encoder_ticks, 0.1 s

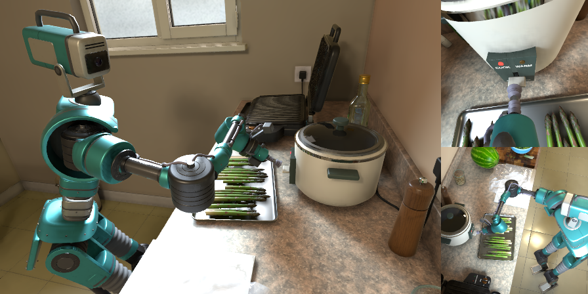R joints 99 50 -77 103 -150 83 78, 561 -241 71, 74 -34 -57, -42 -91 0, 40. Torso joints 437. Camera 175 -872 519, 27 85 -46, 94 -34 -8
3175,2617,1174,3224,344,2991,2931,40,437

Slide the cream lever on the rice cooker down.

3203,2618,1193,3290,371,3069,2939,40,437
